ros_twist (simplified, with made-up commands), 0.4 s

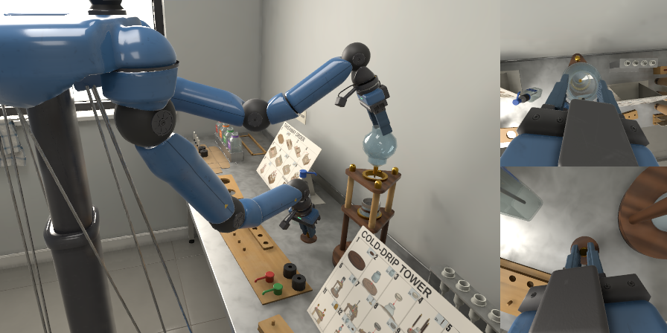R 616 93 72, 36 22 -90, 51 -86 0, 17. L 754 -42 492, 44 -12 -89, -25 -97 1, 55. Base. Camera 53 -943 824, 29 87 -40, 95 -31 1

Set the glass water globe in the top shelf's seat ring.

right_twist: {linear: {x: 0.000, y: 0.000, z: 0.000}, angular: {x: 0.00, y: 0.00, z: 0.00}}
right_gripper: {position: 0.000}
left_twist: {linear: {x: 0.000, y: -0.001, z: -0.095}, angular: {x: 0.00, y: 0.00, z: 0.00}}
left_gripper: {position: 0.045}
cmd_vel: {linear: {x: 0.000, y: 0.000}, angular: {z: 0.000}}
